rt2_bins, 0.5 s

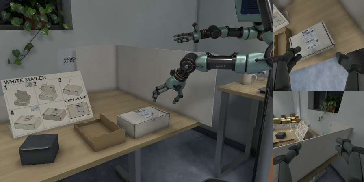R 457 -221 440, 90 39 -20, 42 -89 16, 92, tips 0 -55 146, 12 54 147, -12 54 147. L 394 230 173, 51 -25 -82, -74 -61 -28, 92, tips 0 55 145, 12 -54 147, -12 -54 147. Base. Camera 98 1196 495, 41 -87 -27, -91 -42 -1

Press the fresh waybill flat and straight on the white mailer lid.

0 128 128 128 128 128 128 68 128 128 128 128 128 128 128 128 128 114 136 142 80 120 206 68 128 128 128 128 128 128 128 128 128 128 128 128
